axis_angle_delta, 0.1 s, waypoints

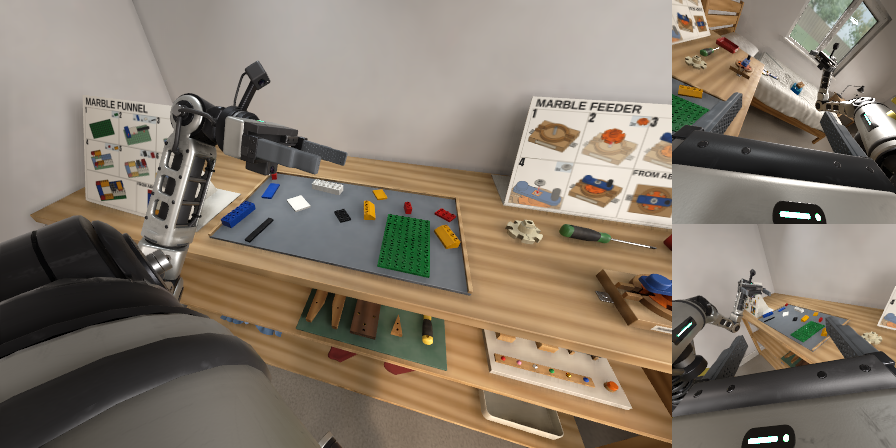R 370 -212 1134, 18 98 -10, 98 -18 1, 110. L 325 280 1087, 36 -92 -13, -85 -38 36, 110. Base. Head 43 40. Camera 103 58 1238, 56 52 -64, 68 -74 0

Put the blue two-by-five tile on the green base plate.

right position: 0.0 0.0 0.0
left position: 2.0 -0.8 -1.9; rotation: 0.58 0.38 0.72 10.1
base: 0.0 0.0 0.0
head: -0.1 0.0
